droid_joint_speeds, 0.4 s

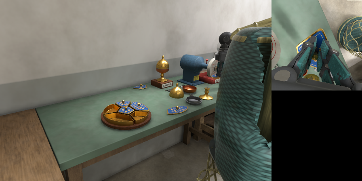R joints 127 34 56 116 113 69 -12, 652 -97 164, 0 -1 -100, -99 17 0, 13. Torso joints 580. Base. Camera -606 466 499, 94 2 -34, 2 -100 -1

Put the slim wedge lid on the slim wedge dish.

[-0.08, -0.13, 0.00, -0.06, -0.01, -0.08, 0.16, 1.00, 0.000, 0.000, 0.000, 0.000]
